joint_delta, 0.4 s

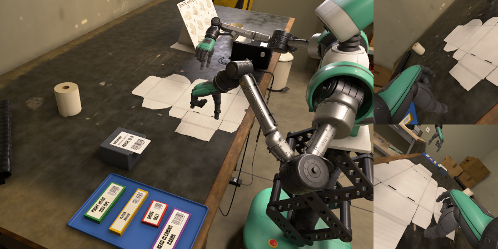R joints 78 33 -50 46 110 -90 -81, 618 -212 82, 1 27 -96, 3 96 27, 56, tips 15 -2 124, 15 94 125, 6 44 75, -10 40 66, -21 39 60. L joints 24 66 8 128 71 -88 21, 450 302 175, 2 -2 -100, -98 22 -3, 55, tips 15 2 125, 15 -94 126, 6 -44 75, -10 -40 66, -22 -39 60. Torso joints 224. Base. Camera 205 1149 748, 27 -76 -59, -93 -37 5

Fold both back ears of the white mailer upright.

R488498499499494511496473t501519482i501483482m500499500r500500500l500500500 L590437371409546577312473t501482482i501519482m500501500r500500500l500500501 B500500500
